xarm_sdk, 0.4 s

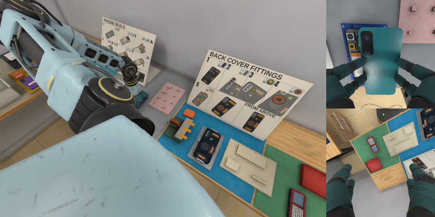R 545 -163 332, 0 0 -100, 0 100 0, 112, tips 19 -66 131, 19 66 131, -19 66 131, -19 -66 131. L 204 522 56, 0 0 -100, 43 -91 0, 54, tips 19 35 118, 19 -35 118, -19 -35 118, -19 35 118. Base. Head 58 55. Camera 91 63 623, 30 48 -82, 85 -53 0
right.set_servo_cartesian([544.9, -163.2, 331.6, -179.9, -0.1, -180.0])
right.set_gripper_position(850)
right.move_thumb(18.6, -65.9, 131.2)
right.move_index(18.6, 65.7, 131.2)
right.move_middle(-18.6, 65.7, 131.2)
right.move_ring(-18.6, -65.7, 131.2)
left.set_servo_cartesian([203.8, 521.8, 56.5, 179.8, 0.1, 25.2])
left.set_gripper_position(411)
left.move_thumb(18.6, 35.0, 118.1)
left.move_index(18.6, -35.2, 118.1)
left.move_middle(-18.6, -35.0, 118.0)
left.move_ring(-18.6, 35.1, 118.1)
base.move(0.0, 0.0, 0.0)
head.move(58.0, 55.1)

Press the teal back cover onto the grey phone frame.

right.set_servo_cartesian([544.6, -163.5, 331.6, -180.0, -0.1, -180.0])
left.set_servo_cartesian([203.9, 521.2, 51.2, 179.9, -0.1, 25.0])
left.set_gripper_position(296)
left.move_thumb(18.6, 30.1, 117.1)
left.move_index(18.6, -26.9, 116.1)
left.move_middle(-18.6, -26.6, 115.9)
left.move_ring(-18.6, 26.6, 116.0)
base.move(-0.1, 0.0, 0.0)
